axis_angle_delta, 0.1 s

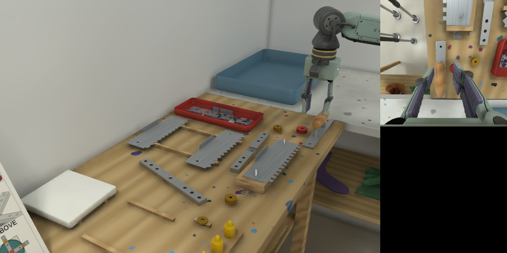R 577 -121 923, 0 0 -100, 97 23 0, 42. Base. Camera 67 890 1366, 65 -63 -43, -70 -71 0

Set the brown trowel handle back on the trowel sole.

position: -0.2 -2.9 0.0; rotation: -0.87 0.42 -0.25 0.3
base: 0.0 0.0 0.0
